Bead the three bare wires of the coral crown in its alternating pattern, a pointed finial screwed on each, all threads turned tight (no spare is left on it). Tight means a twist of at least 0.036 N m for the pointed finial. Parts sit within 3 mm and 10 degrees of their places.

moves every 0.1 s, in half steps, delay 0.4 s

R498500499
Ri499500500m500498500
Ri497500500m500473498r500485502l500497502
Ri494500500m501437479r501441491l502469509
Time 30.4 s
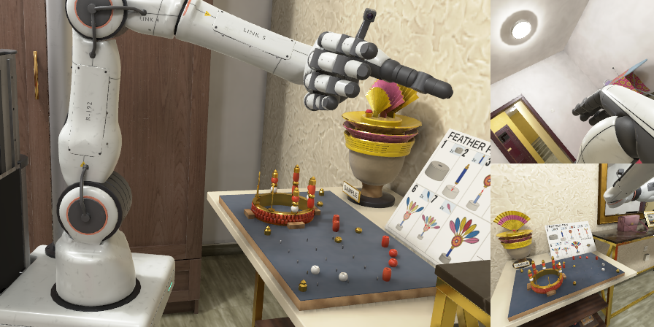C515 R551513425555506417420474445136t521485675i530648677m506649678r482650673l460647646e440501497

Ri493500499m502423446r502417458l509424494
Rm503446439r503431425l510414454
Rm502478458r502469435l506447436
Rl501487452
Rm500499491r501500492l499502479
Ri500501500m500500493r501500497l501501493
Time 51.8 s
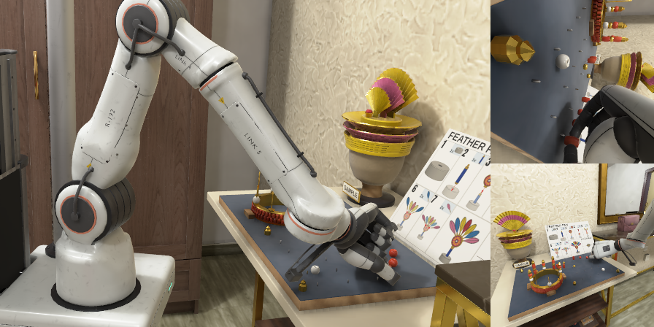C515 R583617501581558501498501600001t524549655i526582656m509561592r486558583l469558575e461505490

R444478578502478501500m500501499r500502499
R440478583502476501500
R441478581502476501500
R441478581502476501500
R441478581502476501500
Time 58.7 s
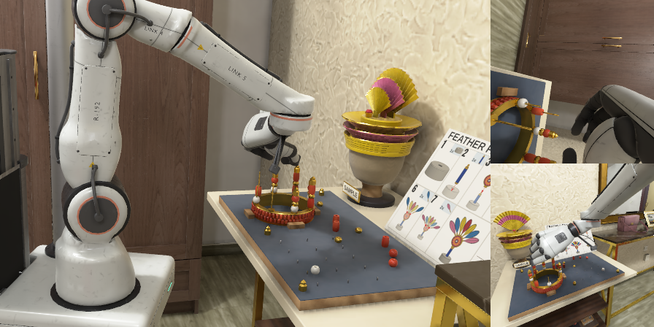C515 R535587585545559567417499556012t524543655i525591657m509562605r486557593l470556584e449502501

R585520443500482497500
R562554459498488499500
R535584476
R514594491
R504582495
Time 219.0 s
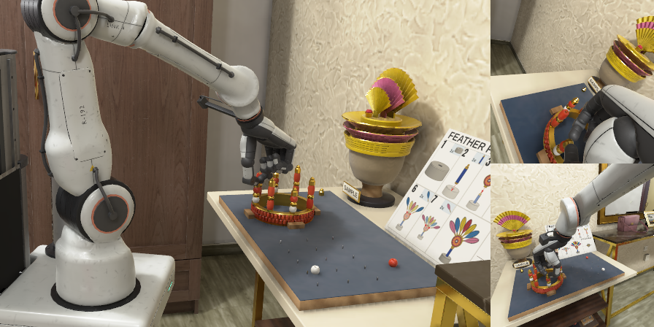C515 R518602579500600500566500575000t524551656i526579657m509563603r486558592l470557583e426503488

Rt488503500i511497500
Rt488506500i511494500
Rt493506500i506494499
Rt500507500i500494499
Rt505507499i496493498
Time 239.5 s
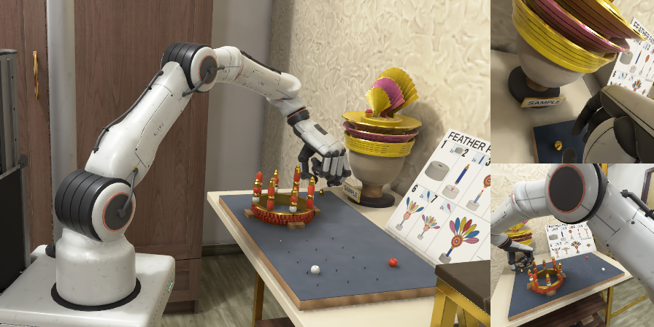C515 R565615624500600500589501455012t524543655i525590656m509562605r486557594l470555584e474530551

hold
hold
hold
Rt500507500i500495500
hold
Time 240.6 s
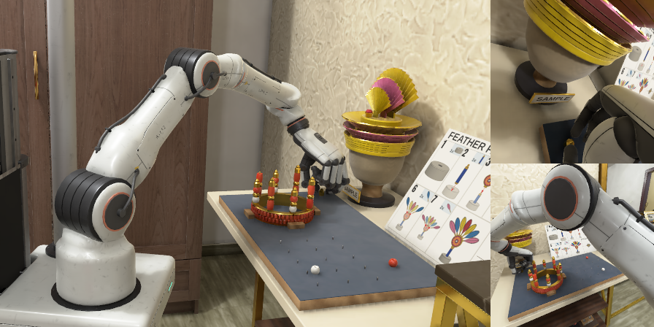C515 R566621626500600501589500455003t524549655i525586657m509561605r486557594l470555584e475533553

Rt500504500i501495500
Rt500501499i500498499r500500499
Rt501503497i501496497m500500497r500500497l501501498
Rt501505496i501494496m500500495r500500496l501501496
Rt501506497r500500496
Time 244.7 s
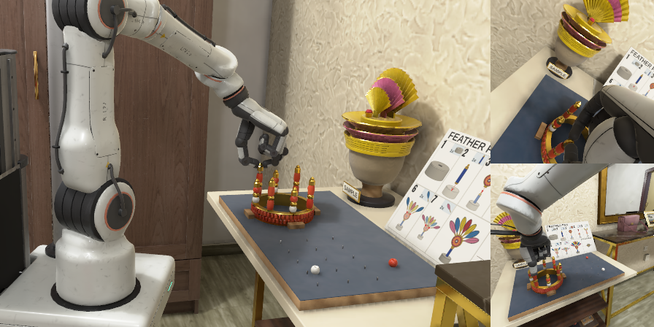C515 R519596592500600501598500518000t524551655i526580657m509564589r485561579l469559572e436501496

R500498497
hold
hold
hold
hold
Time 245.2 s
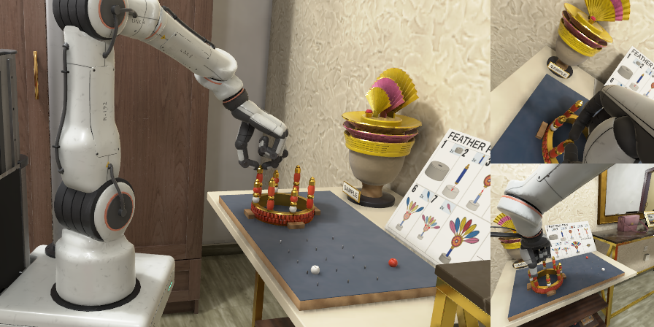C515 R519597592500600501598500518000t525551655i526580657m509564589r485561579l469559572e436501496

hold
Rt500504498i500497498
Rt500501500i500499500
Rt500499500i500501500l500500501
Rt500498500i500502500l500500501
Rt500497500i500503500l501500500
Rt500496500i499505500m500499502r500499502l501499501
Rt500499500m500499508r500500505l500500504
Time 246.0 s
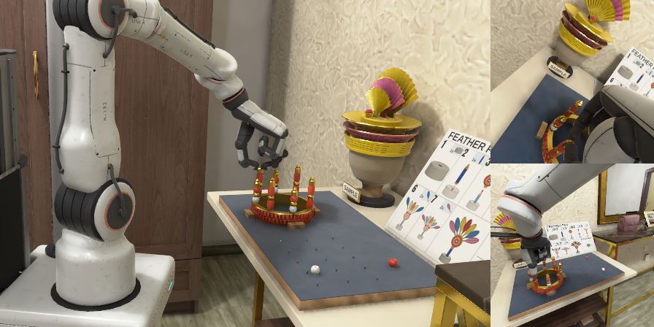C515 R519597592500600501598500518000t525551655i526580657m509564589r485561579l469559573e436501496

Rm500499508r500499506l500499505
Rm500500509r500499504l501499504
Rm499501505r501496506l502496505
Rm500500503r500498507l501497505
R501500498m500500503r500499506l501499505
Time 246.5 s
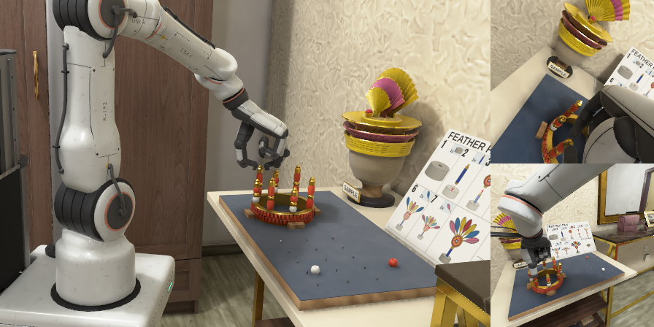C515 R519597592500600501598500518005t525547655i525585657m509563594r485561583l468559576e436501496

Rr500500503l501500503
Rm500500503r500500502
Rl500500501
Rm500499502
hold
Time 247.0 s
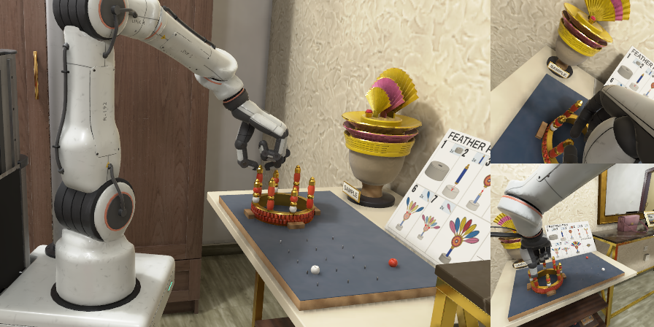C515 R520597592500600501598500518005t525548655i525586657m509563602r486558592l470555583e436501496

Rt500505500i501494500
hold
Ri501494500
Rt500499499i501494499
Ri500494499
Rt500502498i500498498
Rt500505498i500497498m500500497r500500497l501501497
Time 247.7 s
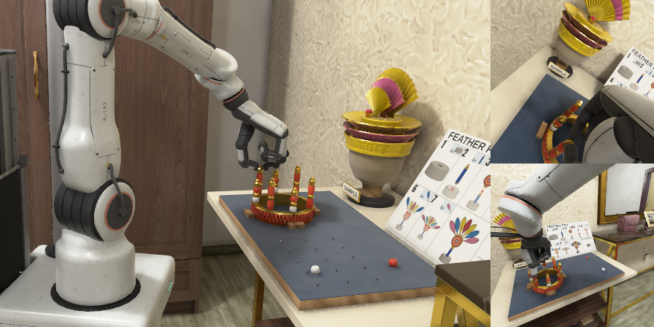C515 R519597592500600501598500518000t524551655i526581657m509562605r486558594l469555585e436501496

Rt501506498i501497497m500500495r500500496l501501496
Ri501496498r500500496
Rt501506498m500500495r500500496l501501496
Rm500500496r500500496
Rm500500496r500501496l501501497
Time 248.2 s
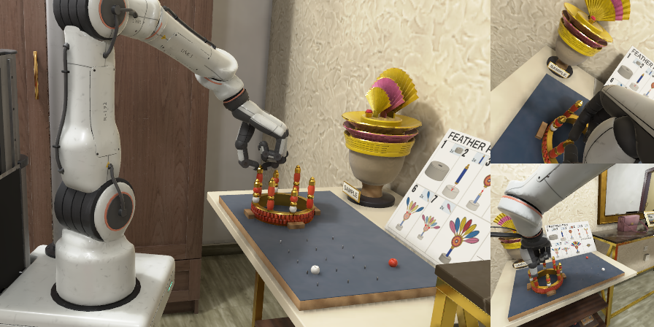C515 R520597592500600501598500518000t524550655i526579657m509562602r486558591l470556582e436501496

Rt500505498m500500496r500501496l500501497
Rm500500496r500501496l500501497
Rm500500496r500501496l500501497
Rm500501496r499501496l500501497
hold
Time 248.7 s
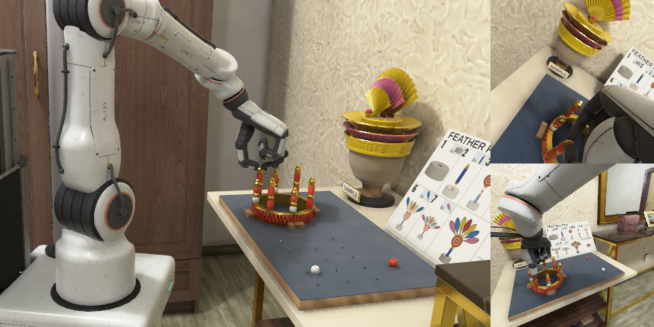C515 R520597592500600501598500518000t524550655i526579657m509562595r486558585l470557577e436501496

Rm500502498r499502498l500501498
hold
hold
hold
hold
hold
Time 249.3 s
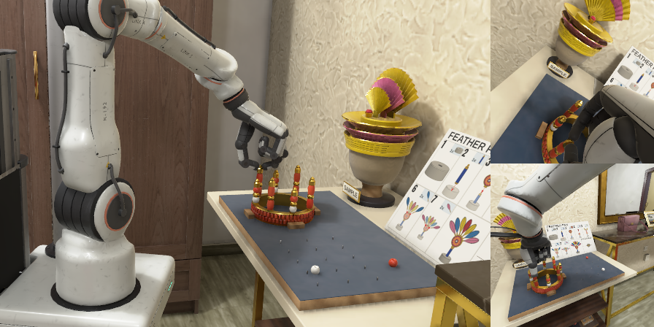C515 R520597592500600501598500518000t524550655i526579657m509564589r485561580l469560572e436501496

Rt500502499i500498499m500500502r500500501l500500501
Rt500496500i501504500m500500503r500499503l500499502
Rt499495500m500499504r500499503l501499503
Rt495497500i505503500m500499503r500499503l501499503
Rt490501500i508499500m500500503r500500503
Rt488505500i510496500m500500503l501500502
Rt492506500i507495500r500500502
Rt498506500i502494500m500500502r500499502l501500502
Rt503507499i497493498
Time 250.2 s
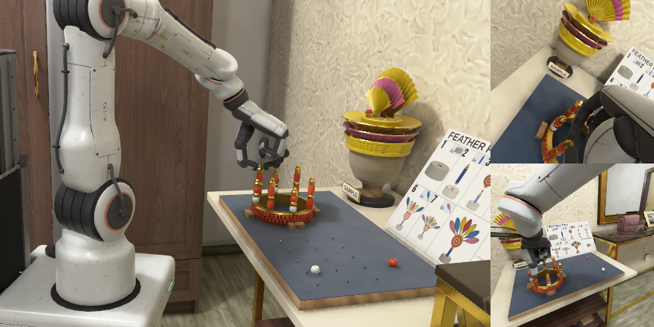C515 R520597592500600501598500518004t519547655i532582657m509563594r486559584l469558576e436501496

Rt506507499i495493498m500500501
Rt506504499m500500501r500500501
hold
Rt506503498i496496497m500500501
Rt507503498i495496497l500500501
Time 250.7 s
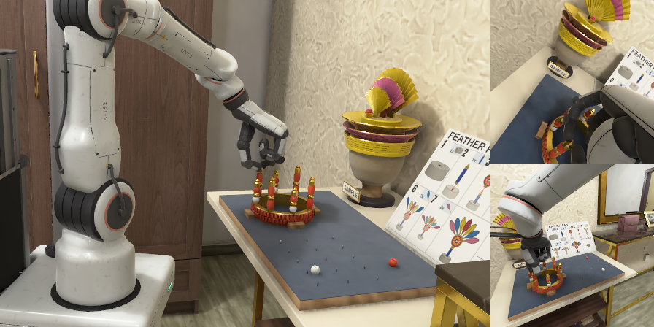C515 R520597592500600501598500518000t513555655i536575657m509564597r486559587l469558578e436501496

Rt508503497i495496496r500500501
Rt508504497i495496496
Rt508505497i496495497
Rt507506497i497495497
Rt505506497m500500501
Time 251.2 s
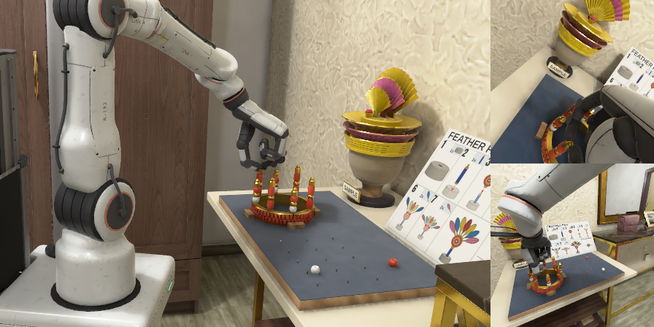C515 R520597592500600501598500518000t517552656i532578658m509563598r486559588l469558579e436501496

Rt503499499i499501499
Rt502496500i499504500
Rt501495500i499505500
Rt496496500i502504500
Rt491500500i507500500
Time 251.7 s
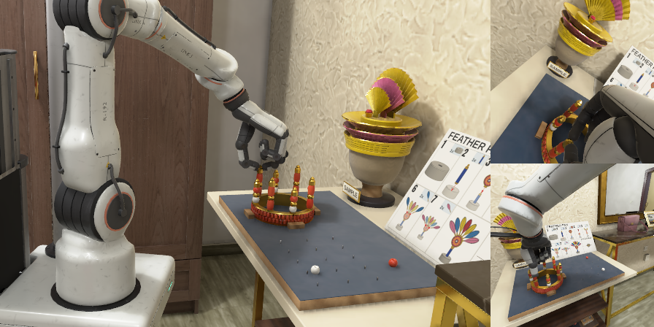C515 R520597592500600501598500518000t524550655i526579657m509563599r486559588l469558579e436501496

Rt487504500i511496500
Rt489506500i510494500
Rt495507499i505494499
Rt501507499i499494499
Rt505507499i495493498
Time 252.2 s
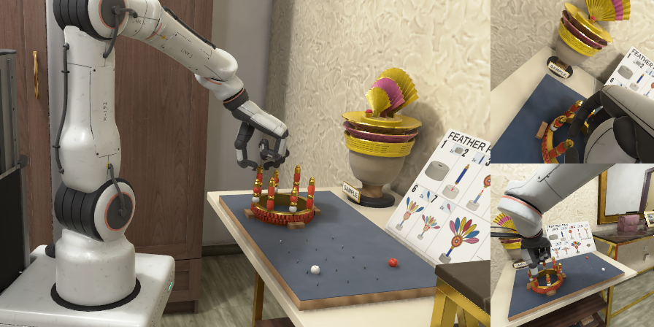C515 R520597592500600501598500518005t519546655i531583657m509564599r486559588l469558579e436501496

Rt506505499
hold
Rt506503499i497496498
Rt507503498i496496497
Rt508502498i495496497
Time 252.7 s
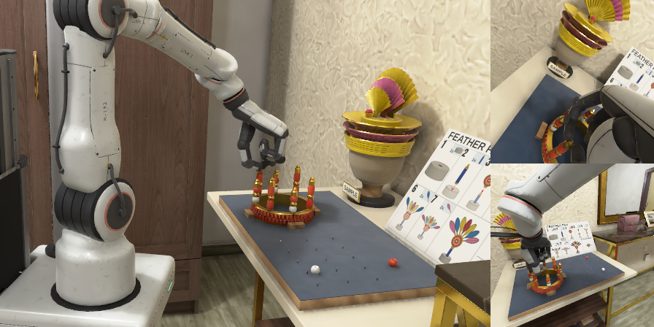C515 R520597592500600501598500518000t513555655i536576658m509564599r486559588l469558579e436501496

Rt508503498i495496497
Rt509504497i495496496
Rt508505497i496495497
Rt507505497
Rt503500500i498500500
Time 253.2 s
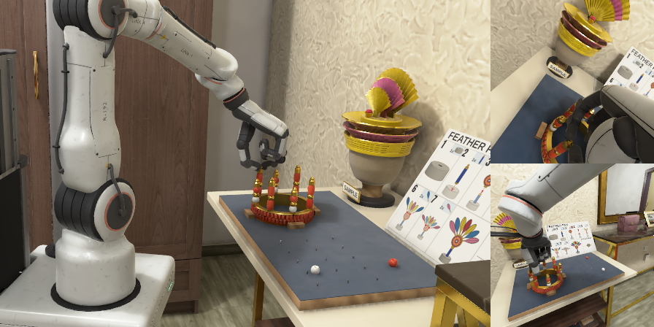C515 R520597592500600501598500518000t518551656i531578658m509564599r486559588l469558579e436501496

Rt502497500i499503500
Rt501495499i499505499
Rt499496499i501505499
Rt494498500i506502500
Rt489503500i510498501
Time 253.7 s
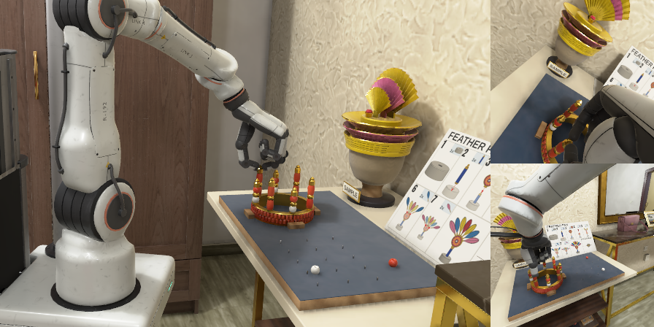C515 R520597592500600501598500518000t525550655i526579657m509564599r486559588l469558579e436501496

Rt487506500i511494500
Rt492507500i507494500
Rt499506499i501494499
Rt504507499i496493498
Rt506507499i495493498
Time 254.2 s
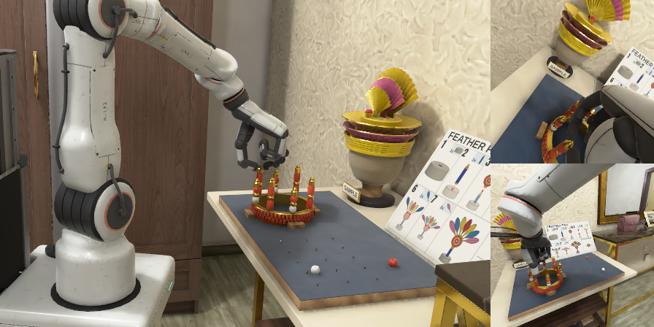C515 R520597592500600501598500518002t514549655i536581657m509564599r486559588l469558579e436501496

Rt505504499
Rt505503499i496496498
Rt506502498
Rt507503498i495496497
Rt508503498i495496497
